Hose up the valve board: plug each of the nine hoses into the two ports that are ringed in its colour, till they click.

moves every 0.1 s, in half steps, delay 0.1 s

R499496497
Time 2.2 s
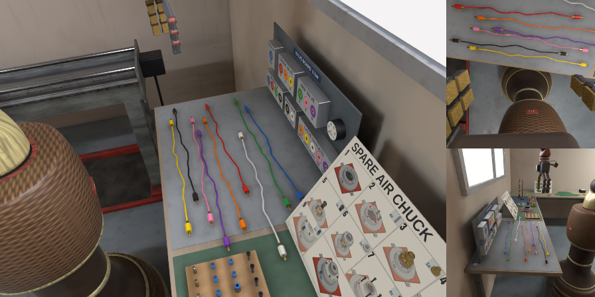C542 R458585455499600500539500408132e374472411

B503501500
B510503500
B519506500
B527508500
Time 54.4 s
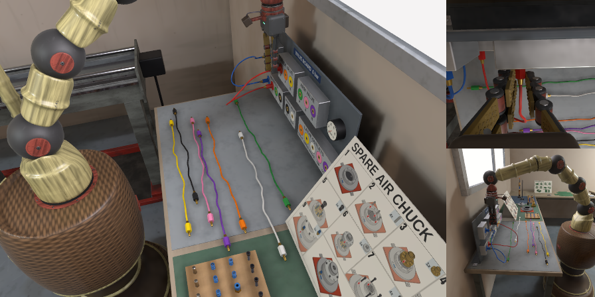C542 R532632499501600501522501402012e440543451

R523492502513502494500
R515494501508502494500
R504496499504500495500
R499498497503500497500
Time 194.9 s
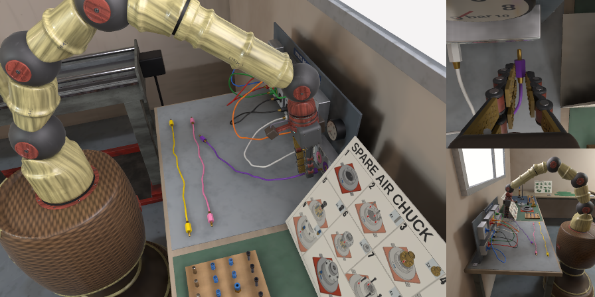C542 R543661407513599503520500402013e441542410

R508494503
R509496503
R510496501
R512496502
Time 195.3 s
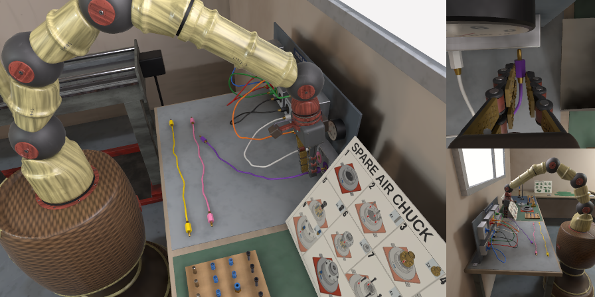C542 R546661407513599503520500402013e443544411

R512494502
hold
R504496501
R504498501499500497500
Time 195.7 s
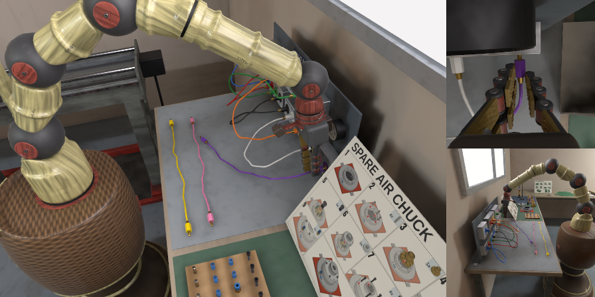C542 R547661407512599503520500402013e444545411

hold
hold
R497496501500500500500
hold
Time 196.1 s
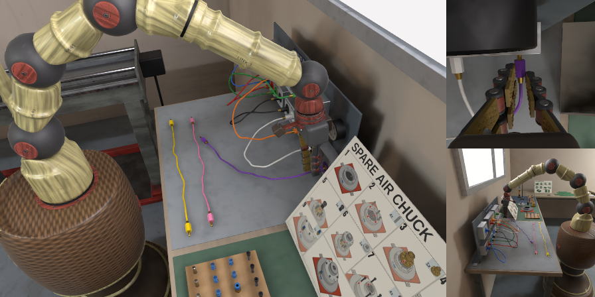C542 R547661407512599502520500402013e444545411

hold
hold
R496496501
hold
hold
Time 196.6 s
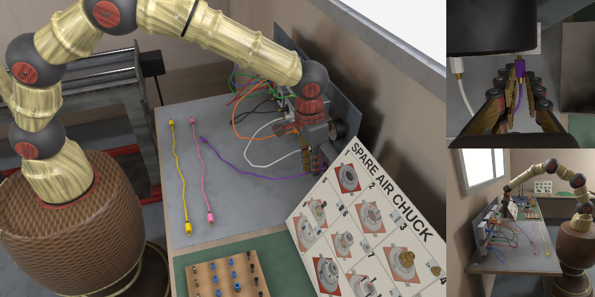C542 R547661407512599502520500402013e444544411

hold
R497494501500500500510
hold
hold
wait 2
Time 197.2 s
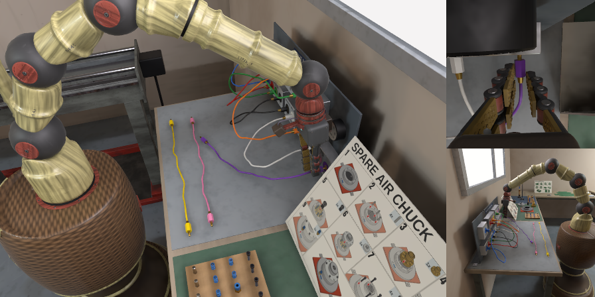C542 R547661407512599502520500402019e444544411

R497498501
R497498501501500498500
R497500501502500488500
R497502501503502480500
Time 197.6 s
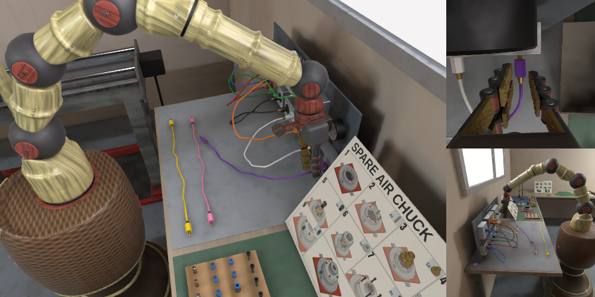C542 R547661408513599503520500402023e444544411

R496502501503502480500
R496500501503500484500
R497500501501500490500
hold
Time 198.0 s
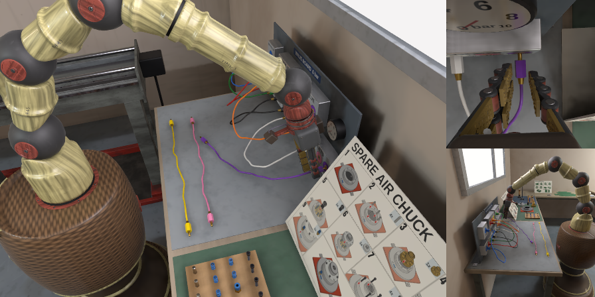C542 R547662408526596505519500402023e438541410

hold
R497494501500500500477
hold
hold
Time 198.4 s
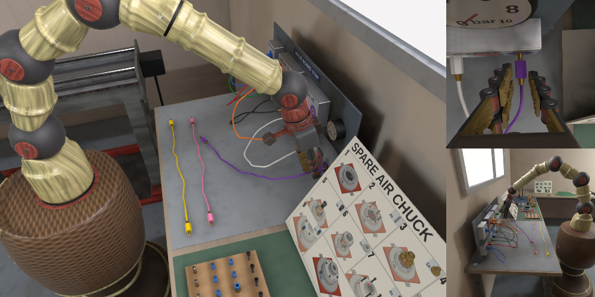C542 R546662408527596505519500402023e437541410

hold
hold
hold
hold
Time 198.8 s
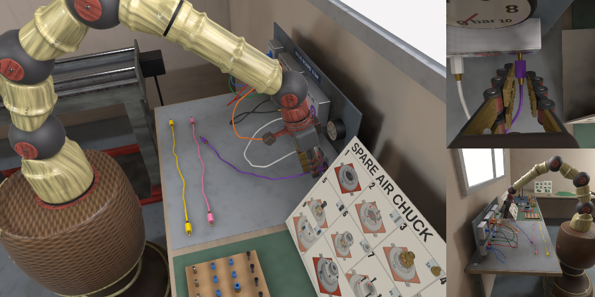C542 R546662408527596505519500402015e438541410

hold
hold
hold
hold
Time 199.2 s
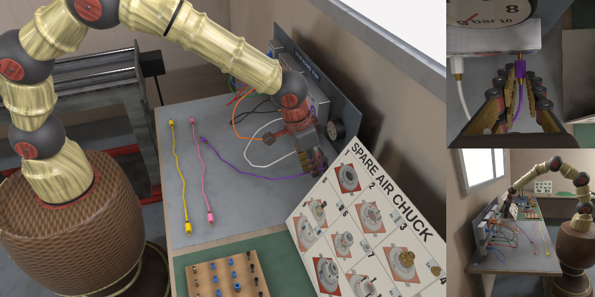C542 R546662408527596505519500402014e438541410

hold
hold
hold
hold
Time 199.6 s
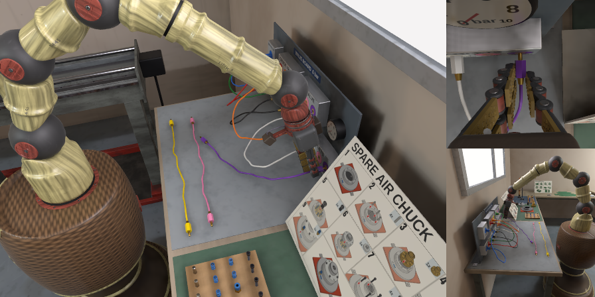C542 R546662408527596505519500402013e438541410

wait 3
R500494500494498504500
R504492501491496507500
R506492502490498503500
R509494503491498497500
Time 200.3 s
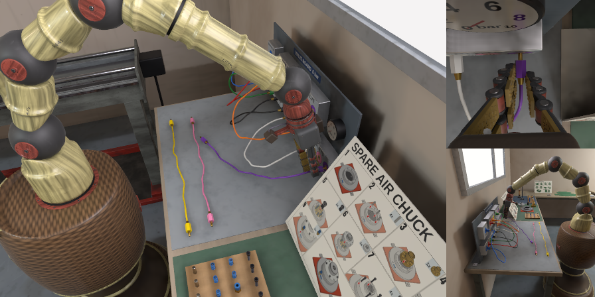C542 R546662408523597502521497402013e439541411

R516490503496500494500
R522488504503500492500
R523486502506500494500
R527484501511500493500
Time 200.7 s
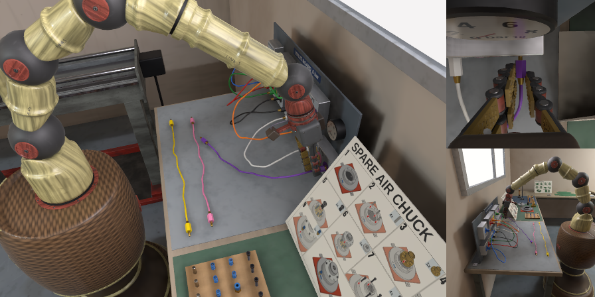C542 R548662408524597500521495402013e440542412

R529484502511500493500
R529484502512502491500
R527486501512502491500
R521486501511502493500
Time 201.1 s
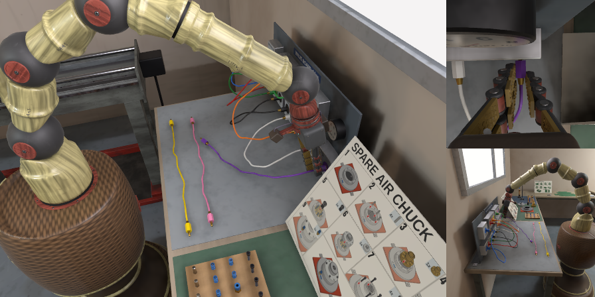C542 R549661408522597507521502402012e442544410

R513490500506500496500
R504496501501500498500
R496498501500500500500
R491502501
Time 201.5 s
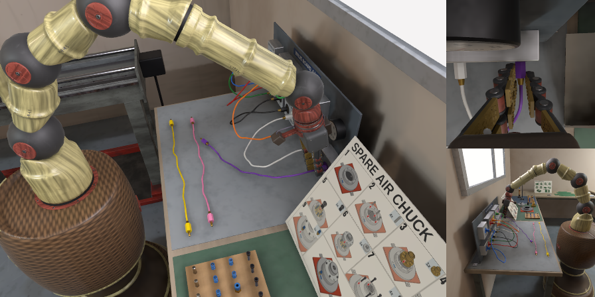C542 R549661408521597511521507403012e443544408

hold
R495500502
hold
hold
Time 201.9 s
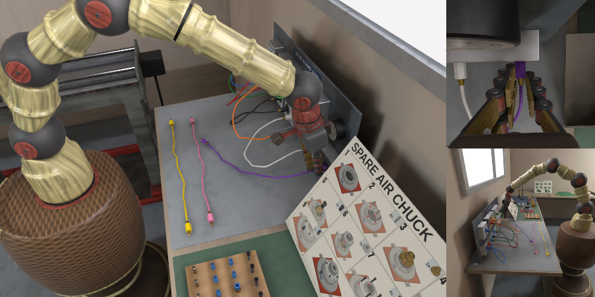C542 R549662408522597512521507403012e442543408

R496500501499500502514
hold
hold
hold
hold
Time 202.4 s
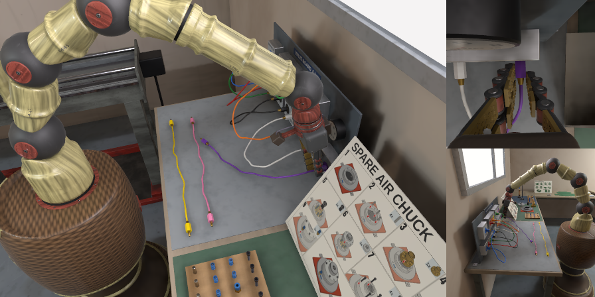C542 R549662408521597511521507403017e442544408

hold
R496488501
R492476499
R484454497500504500500
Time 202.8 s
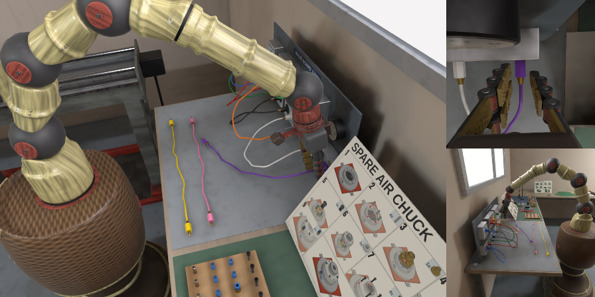C542 R549662408521597511521507403026e442543408

R476432491500510500500
R466420488500520500500
R453424488500530500500
R443436486500536500500
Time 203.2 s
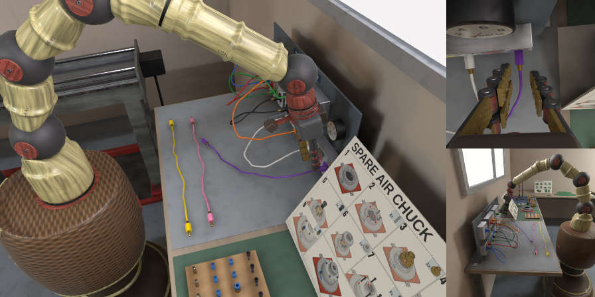C542 R544649406522597510513507401026e434536408

R433448485501538503500
R425462484501538503500
R419476484501536503500
R414488484501536503500
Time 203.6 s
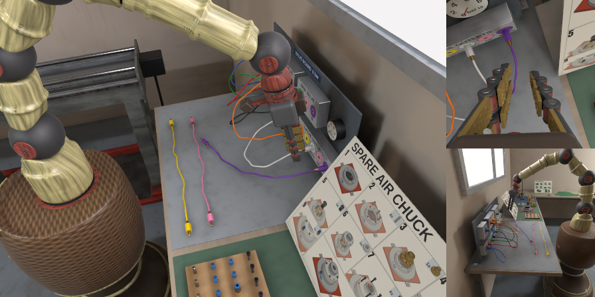C542 R531638402524597504485507401026e419527410

R414498484501538503500
R414506484501538503500
R416512485499538502500
R416518485499536502500
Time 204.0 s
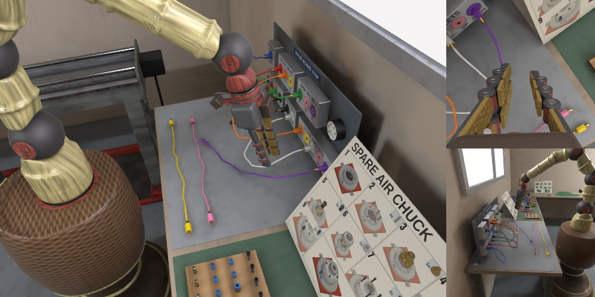C542 R510638398523597497455508411026e401520411

R418522486501536503500
R420526486501538503500
R422528485502538501500
R422532487502536501500
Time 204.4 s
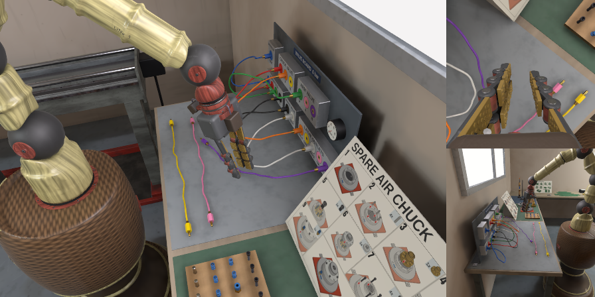C542 R495643395521597492435508425026e393519412

R422536487501536503500
R424538486501538503500
R426542486502538501500
R428544487500538500500
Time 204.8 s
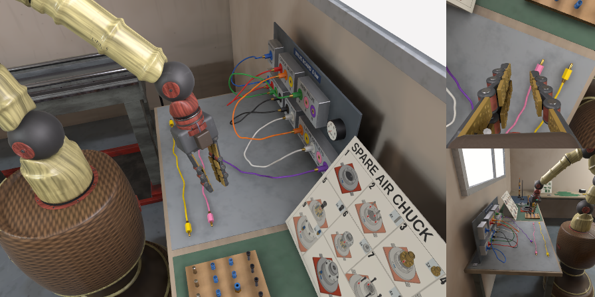C542 R479651391518598488416509446026e385519413

R428546487500536500500
R434550487502534501500
R439556487502530501500
R453552488499520502500
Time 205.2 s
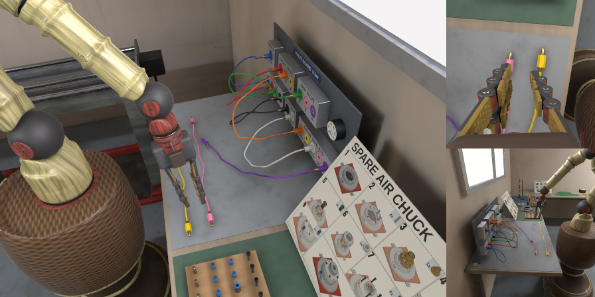C542 R464662388515598484405509471026e381520413

R476538491
R491522495500502500500
hold
hold
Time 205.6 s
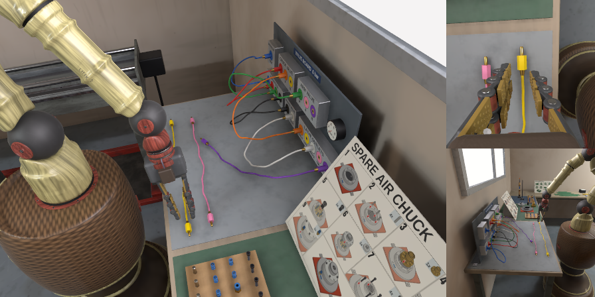C542 R458671386512598483403509480026e384523412

hold
R497510501500500500495
R498522499
R499532497
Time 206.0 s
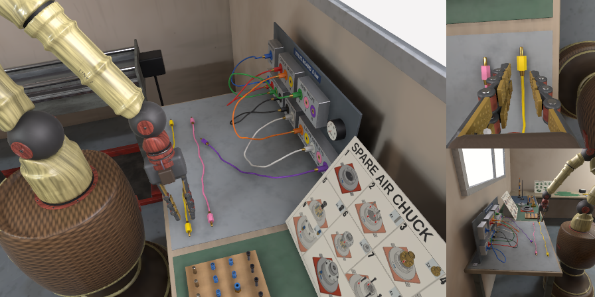C542 R457673386512598483402509480026e386524411

R502532494500502500500
R502526494
R501514496
hold
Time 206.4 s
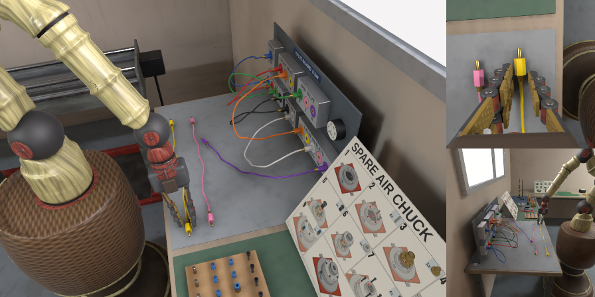C542 R458680386512598483402508481021e391526410

hold
R498502499500498500479
hold
hold
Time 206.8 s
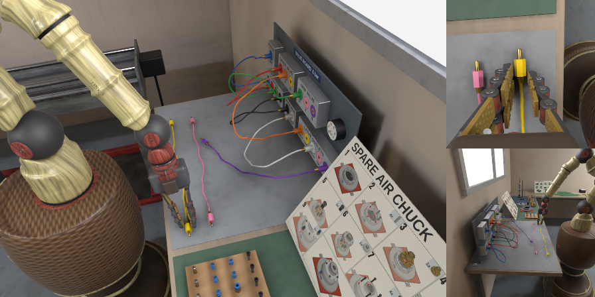C542 R458680385512598483402508480018e391526410

hold
hold
hold
hold
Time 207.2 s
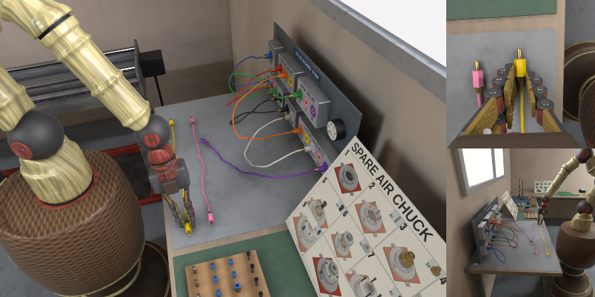C542 R458680386512598483402508480015e391526410

hold
hold
hold
R497488501
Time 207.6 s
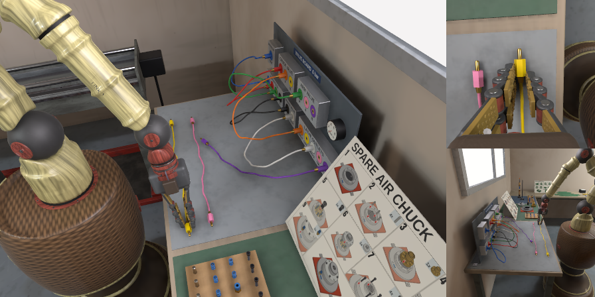C542 R458680386512598483402508480014e391526410

R496470505
R498502499
R501496498500500500500
hold
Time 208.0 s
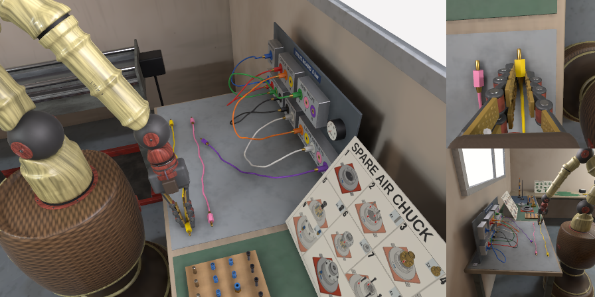C542 R458680386512598483402508480013e391526410

hold
hold
R497494501
R497488501
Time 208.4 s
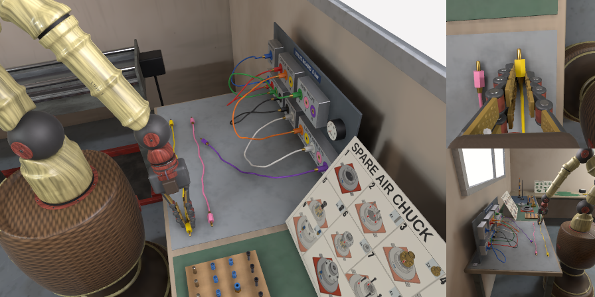C542 R458680385512598483402509480013e391526410

R497482503
R496478505
R497470508500498500500
R499462510500496500500
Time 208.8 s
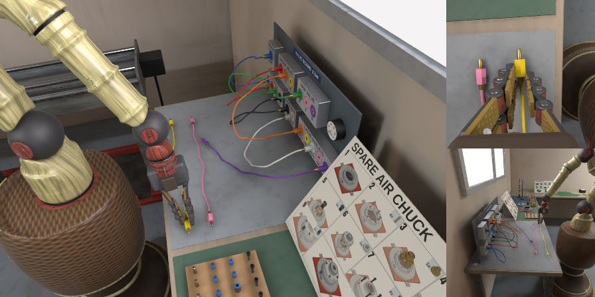C542 R458676386513598483403509479013e387524411

R500456513500494500500
R503454516499488502500
R515444524501478503500
R528434535499468502500
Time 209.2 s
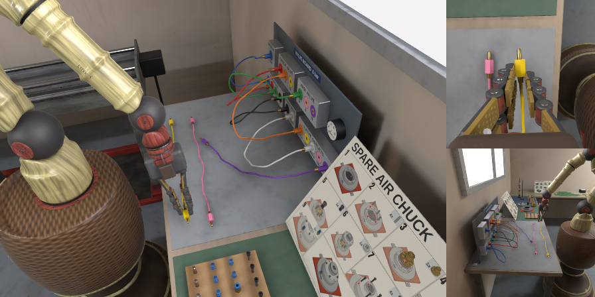C542 R458667390513598483404508472013e379521413

R538434543499464502500
R543440547499462502500
R548446549499462502500
R553452549499464502500
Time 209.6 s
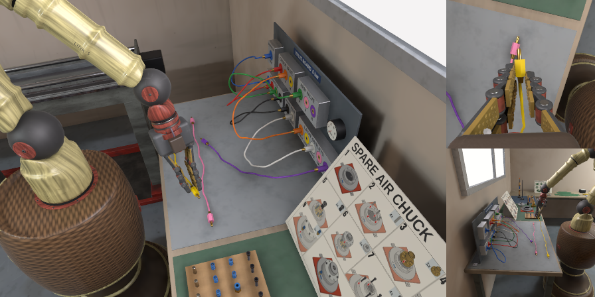C542 R467653399516598486415506448013e376518415

R559460549499464502500
R561466549500462500500
R563472550500462500500
R565474549500464500500
